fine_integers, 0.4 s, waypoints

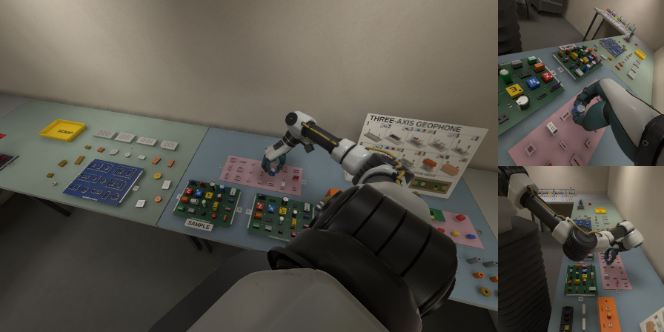R 343 -450 92, -13 11 -99, 51 86 2, 15, tips 15 32 125, 24 61 126, 7 62 125, -10 41 57, -22 41 52. Base. Head -41 52. Camera 47 -57 737, 47 -41 -79, -66 -75 0
34348,-45032,9184,-7950,-28778,-1023,1464,1487,3162,12455,2447,6052,12604,666,6201,12534,-1022,4118,5706,-2152,4060,5210,0,0,0,-7200,8995

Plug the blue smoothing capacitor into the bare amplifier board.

23282,-43876,9482,1093,-29653,-330,3,1599,4407,12080,2249,5353,12306,638,5734,12352,-1006,4290,5582,-2123,4098,5161,-6,-7,1,-7196,8995
